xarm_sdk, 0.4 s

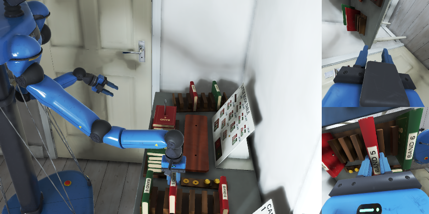R 616 -534 164, 3 -1 -100, -96 29 -3, 26. L 431 228 158, 81 0 -58, -58 0 -81, 43. Base. Camera 355 -1482 1209, 17 81 -57, 98 -20 2
right.set_servo_cartesian([616.2, -533.7, 163.6, -178.3, -0.2, -106.7])
right.set_gripper_position(233)
left.set_servo_cartesian([431.0, 227.9, 158.1, -125.5, -0.1, -90.1])
left.set_gripper_position(385)
base.move(0.0, 0.0, 0.0)

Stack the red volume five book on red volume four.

right.set_servo_cartesian([609.0, -509.1, 234.8, -164.5, -0.1, -106.7])
right.set_gripper_position(3)
left.set_servo_cartesian([430.4, 228.2, 158.2, -125.5, -0.1, -90.1])
